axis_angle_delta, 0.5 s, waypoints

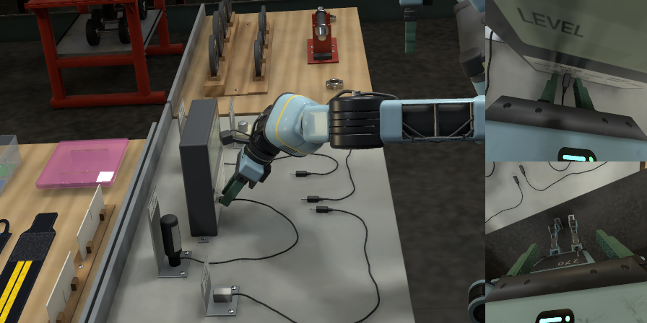R 287 -83 1193, 0 0 -100, 0 -100 0, 110. L 680 145 911, 59 8 -81, 13 -99 0, 31. Base. Camera 280 1643 1831, 20 -86 -48, -98 -19 -8

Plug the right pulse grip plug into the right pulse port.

right position: 0.0 0.0 0.0
left position: -5.3 -5.3 2.5; rotation: 0.02 0.08 -1.00 0.8
base: 0.0 0.0 0.0
